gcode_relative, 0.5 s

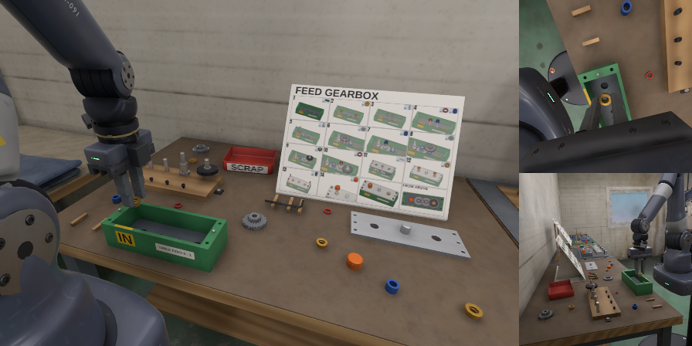R 322 74 104, 0 0 -100, 100 0 0, 21. Base. Camera -19 -273 394, 85 24 -48, 28 -96 2

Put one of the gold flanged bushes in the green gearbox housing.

G91 G1 X-0.5 Y0.0 Z-4.7 A0.0 B0.0 C0.0 S0.0
